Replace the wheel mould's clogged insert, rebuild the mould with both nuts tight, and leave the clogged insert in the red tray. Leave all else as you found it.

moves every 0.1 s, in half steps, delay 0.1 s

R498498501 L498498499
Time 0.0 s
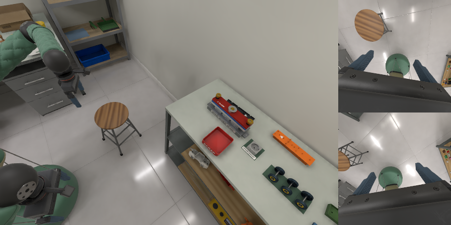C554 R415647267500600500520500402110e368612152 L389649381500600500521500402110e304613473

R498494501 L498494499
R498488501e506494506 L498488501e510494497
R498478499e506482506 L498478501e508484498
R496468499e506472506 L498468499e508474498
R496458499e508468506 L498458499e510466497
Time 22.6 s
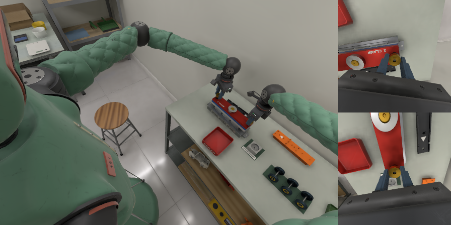C554 R614669360500600500565500576031e605565242 L580669407500600500460500592030e460598448

R498498499500390500500e502524512 L498498501500388500500e510514493
R498498499500386500500 L498498501500386500500
R498498499500388500500 L498498501500388500500
R498498499500388500500 L498498501500388500500e512516492
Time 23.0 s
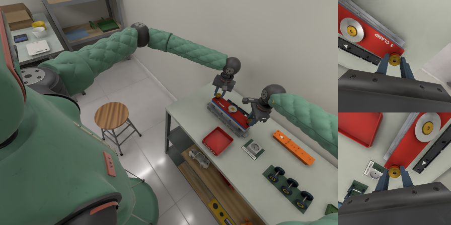C554 R614669360500600500491500600031e606568241 L580669407500600500406500535030e460600448

R498498499500388500500 L498498501500388500500
R498498499498388501500e500520515 L498498501500388500500
R498498499498388501500 L498498501500388500500e512516492
R498498499500386500500 L498498501500386500500
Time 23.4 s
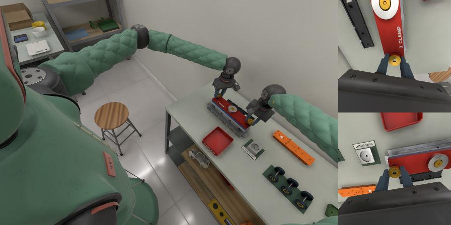C554 R614669360500600500416500554031e606570240 L580669407500600500415500448030e460602447

R498498499500388500500 L498498499500388500500
R498498499500388500500e501520516 L498498499500386500500e510514493
R498498499500388500500 L498498499500388500500
R498498499500388500500 L496498499500390500500
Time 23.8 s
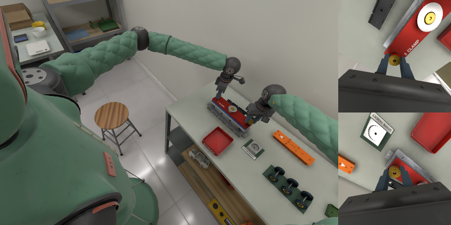C554 R614669360500600500401500487031e606572240 L580669407500600500469500405030e460603447

R498498499500386500500 L496498499500386500500
R498498499500390500500e500518515 L496498499500388500500e510516493
R498498499500386500500 L498498499500386500500
R498498499500388500500 L498498499500388500500
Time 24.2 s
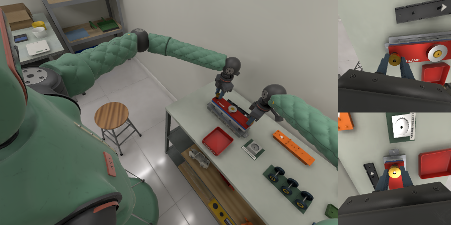C554 R614669360500600500442500419031e607574239 L580669407500600500548500412030e459606447

R498498499500388500500e500518515 L498498499500390500500e512520490
R498498499500388500500 L498498499500388500500
R498498499500386500500 L498498499500386500500
R498498499500386500500 L498498499498386501500e512522490
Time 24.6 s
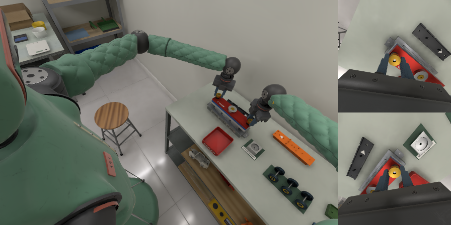C554 R614669360500600500529500404031e607576239 L580669408500600500599500485030e459609446

R498498499500388500500e500516513 L498498499498390501500
R498498499500388500500 L498498499500388500500
R498498499500412500500 L498498499500412500500
R498498499500444500500 L498498499500444500500
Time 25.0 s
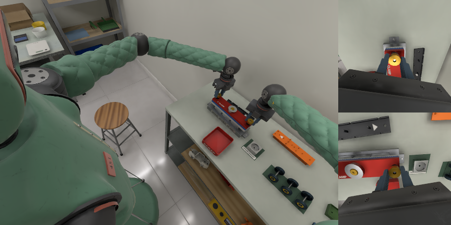C554 R614669360500600500586500449031e607577238 L580669407500600500583500555030e459612446

R498498499500476500500 L498498499500476500500
R498498499500492500500 L498498499500492500500
L498498499500498500500
hold
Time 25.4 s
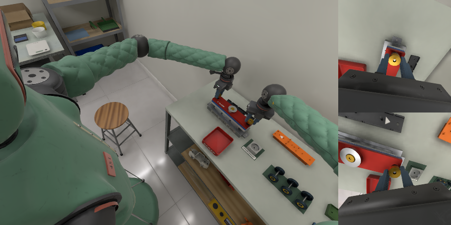C554 R614669360500600500591500459031e607577238 L580669407500600500577500564030e459613446

R498498499500500500511 L498498499500500500512
hold
R498498499500502500500 L498498499500502500500
R498498499500536500500e499504517 L498498499500536500500e513492496
R498496499500580500500 L499496498500580500500
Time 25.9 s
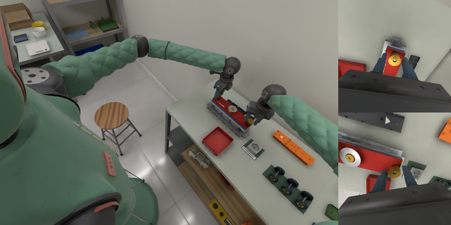C554 R614669360500600500590500456042e607577238 L580669407500600500578500562042e459612446

R498494499500606500500 L499494498500606500500
R498496499500612500500e498504520 L498496499500612500500e515494493
R499498498500612500500 L498496501500612500500
R498496501499614498500 L498496501500614500500e513486496
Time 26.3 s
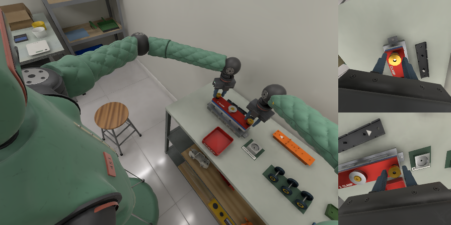C554 R614669360500600500536500407042e607575239 L580669407500600500600500492042e459609447

R498498501499610498500 L498498499500610500500
R498496501502612499500e499504517 L498496499500610500500
R498496499502614499500 L499496498500612500500
R498494499500612500500 L499496498500612500500e513496494
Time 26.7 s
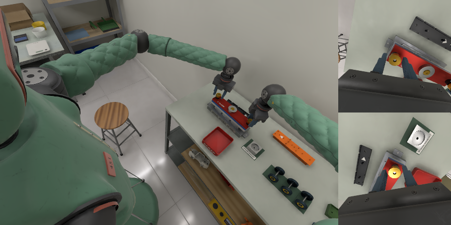C554 R614669360500600500457500410042e607574239 L580669407500600500563500423042e459606447

R498498499500610500500 L498498499500612500500
R498498499500610500500e498500520 L498498501500612500500e515494493
R498498499500614500500 L498496499500614500500
R498496501500612500500 L498494499500612500500e515494493
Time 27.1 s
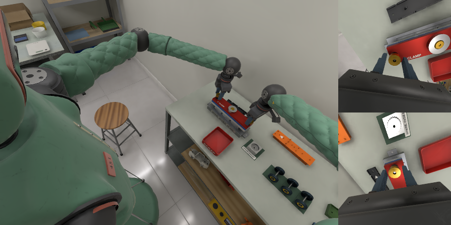C554 R614669360500600500405500468042e606572240 L580669407500600500488500401042e460604447

R498496499500612500500 L498498499500612500500
R498496499499612498500 L500498500500610500500e515494493
R499498498499614498500e498500520 L498498499500612500500
R500496500500610500500 L498494499500612500500
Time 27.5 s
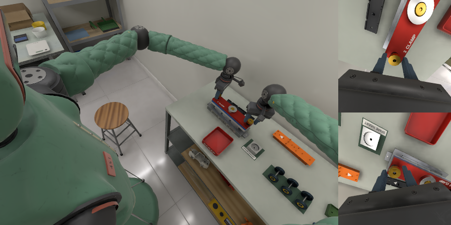C554 R614669360500600500412500547042e606570241 L580669407500600500420500440042e460601447

R498496499500612500500 L498496499500612500500
R498498499500612500500e498498520 L498496499500610500500e513498494
R498498499499612498500 L498498499500612500500
R498496499499610498500 L498496501499612498500e513498494
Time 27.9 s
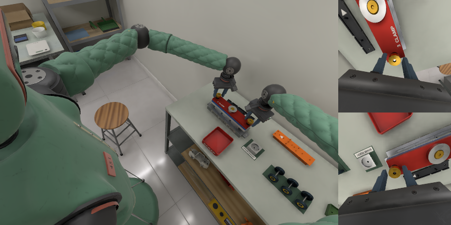C554 R614669360500600500483500598042e606568241 L580669407500600500404500526042e460599448

R498496499500612500500 L498498499499612498500
R498496499500612500500 L498496499500610500500e513496494
R498498499500612500500 L498498499500612500500
R498496501500612500500e497496524 L500496500500612500500
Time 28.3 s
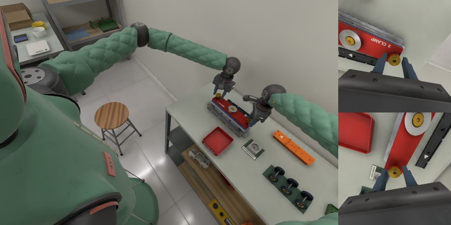C554 R614669360500600500551500586042e605566242 L580669407500600500444500583042e460598448

R500496500500594500500 L498496499500594500500
R498494501499550498500 L499496498500552500500
R497498497
hold
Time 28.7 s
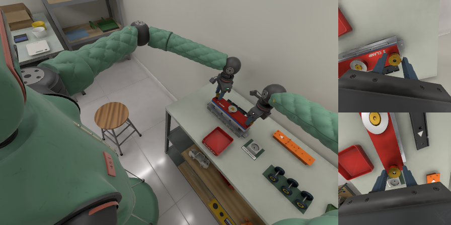C554 R614669360500600500587500549042e605563243 L580669407500600500493500600042e461597448

R499498498500500500500
R498498499500500500476 L498496499502498499476
hold
R498496499500482500500 L498496499499482498500
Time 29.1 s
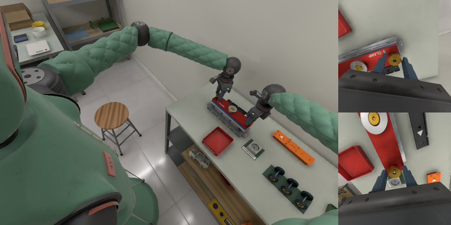C554 R614669360500600499587500549042e605563243 L580669407500600500493500600031e461597448

R498496499500448500500 L498496499499448498500
R498496499500418500500 L498496499500418500500e514512492
R498496499500398500500 L498496499500398500500
R498496499500392500500 L498496499500392500500e514514492
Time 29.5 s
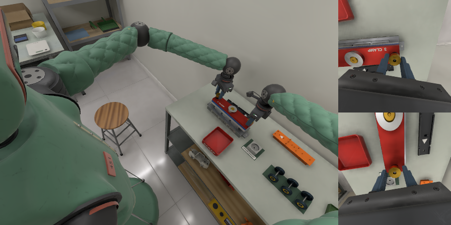C554 R614669360500600500551500586031e605565242 L580669407500600500445500583031e460598448

R498496499500388500500 L498496499500388500500
R498496499500388500500e502524512 L498496499500388500500e514516492
R498496499500388500500 L498496499500386500500
R498496499500388500500 L498496499500386500500e512514492
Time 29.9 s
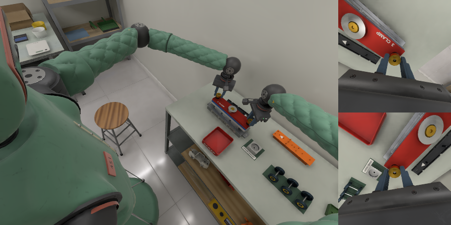C554 R614669360501600500473500596030e606568241 L580669407500600500401500517031e460600448

R498496499500388500500 L498496499500388500500
R498496499500386500500e500522515 L498496499500388500500e510512493
R498496499498386501500 L498496499500388500500
R498496499498386501500 L498496499500386500500
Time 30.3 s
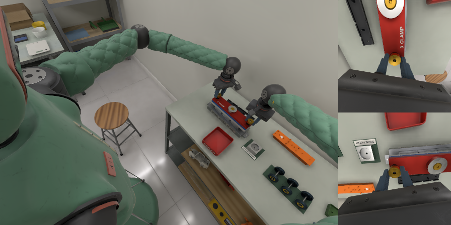C554 R614669360501600500417500556030e606570240 L580669407500600500414500449031e460601447

R498496499500388500500e502522512 L498496499500386500500e510518493
R498496499500386500500 L498496499500386500500
R498496499500388500500 L498496499500388500500
R498496499500386500500e500520515 L498496499500386500500e514520490
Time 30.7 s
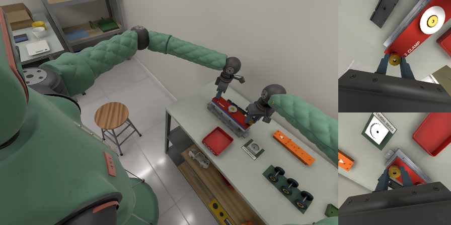C554 R614669360500600500402500479030e606573239 L580669407500600500477500403031e459604447

R498496499500386500500 L498496499500386500500
R498496499500388500500 L498496499500388500500e512514492
R498496499500386500500 L498496499500386500500
R498496499500388500500e500520515 L498496499500388500500
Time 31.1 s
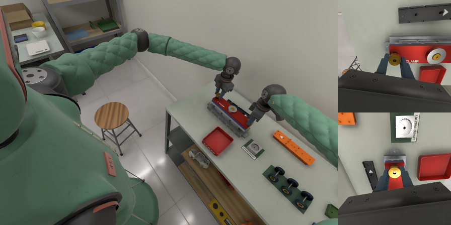C554 R614669360500600500457500410030e607575239 L580669407500600500563500422031e459606447

R498496499500386500500 L498496499500386500500
R498496499500388500500e499514517 L498496499500388500500e512518490
R498496499500390500500 L498496499500390500500
R498496499499388498500 L498496499500388500500
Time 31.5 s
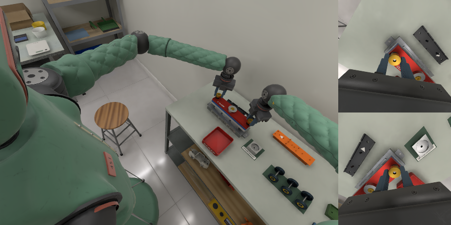C554 R614669360500600500526500403030e607576238 L580669407500600500598500482031e459609447

R498496499499386498500 L498496499500386500500e512520490
R498496499500398500500 L498496499500398500500
R498496499498426501500 L498496499500426500500
R498496499499456498500e499506517 L498496499500456500500
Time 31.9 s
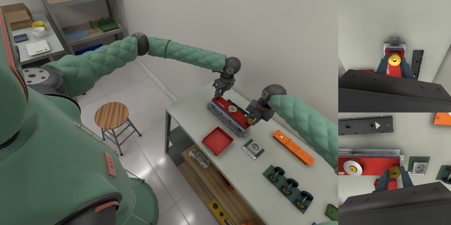C554 R614669360500600500588500452030e607578238 L580669407500600500581500558031e459612446

L498496499500482500500
R498496499500496500500
hold
hold
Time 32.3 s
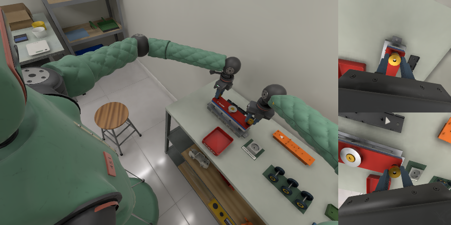C554 R614669360500600500591500458030e607577238 L580669407500600500576500565031e459612446

R498496499500500500512 L498496499500500500511
R498496499500506500500 L498496499500508500500
R498496499500544500500 L498496499500546500500
R498498499500586500500 L498498499500586500500e513490496
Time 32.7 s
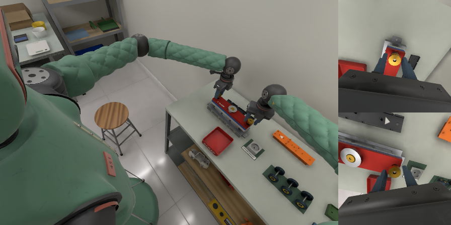C554 R614669360500600500585500448042e607577238 L580669407500600500584500554042e459612446

R499498498500608500500 L498498501500606500500
R500496500500612500500e498500521 L498496501500610500500
R498496501500612500500 L498496499500612500500
R496496501500614500500 L498496499500614500500e511488497
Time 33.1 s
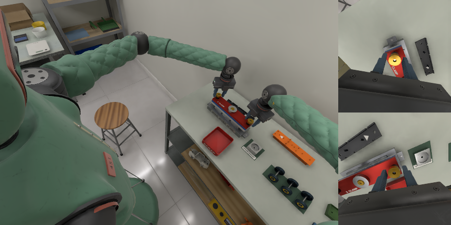C554 R614669360500600500523500403042e607575238 L580669407500600500598500479042e459609447

R498496499500612500500 L498498501500614500500
R499496498500610500500 L500496500500612500500
R498498499500612500500e498500521 L499498498500612500500e513494494
R498498499500612500500 L498496499500612500500
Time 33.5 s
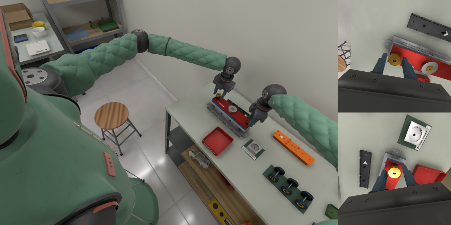C554 R614669360500600500445500416042e607574239 L580669407500600500552500414042e459606447

R498494501500612500500 L498496499500612500500
R498498499500610500500 L498496499500610500500e513496494
R498496499500610500500 L498496499500610500500
R498496499500612500500e498500521 L498496501500612500500
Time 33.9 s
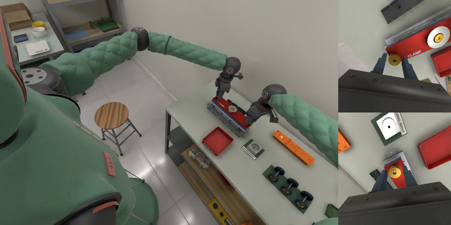C554 R614669360500600500402500481042e606572239 L580669407500600500475500403042e460603447

R498496499500614500500 L498498499500614500500
R498496501499610498500 L499496498499610498500e517496493
R498498499499614498500 L498498499499614498500
R498496499500614500500 L498496499502614499500e515494493
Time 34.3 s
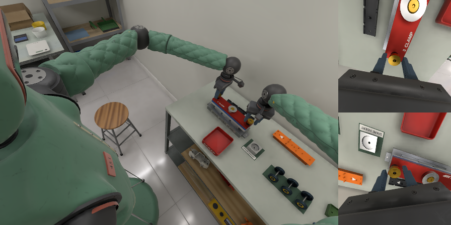C554 R614669360500600500419500558042e606570240 L580669407500600499412500452042e460601448

R499498498500612500500 L498498499502612499500
R499496498500614500500e498498521 L499496498500614500500e517498493
R498498499500612500500 L498498499500612500500
R498496499500612500500 L498494501500612500500e515496493
